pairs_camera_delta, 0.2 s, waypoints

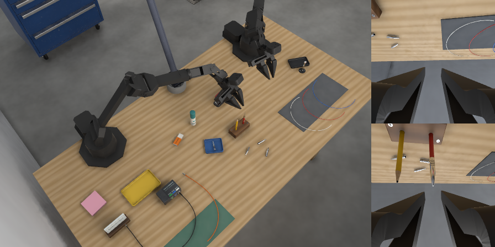R 236 -78 1353, 65 73 23, 62 -68 39, 18. L 368 -205 1371, 41 88 26, 85 -47 24, 18. Camera 1265, -5 -53 -85

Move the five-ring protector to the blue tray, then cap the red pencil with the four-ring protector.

R: position x=-5 y=-21 z=-30 rotation rx=+0.1 ry=+0.1 rz=-0.1 | L: position x=+0 y=+0 z=+0 rotation rx=+0.0 ry=+0.0 rz=+0.0 grip=-1
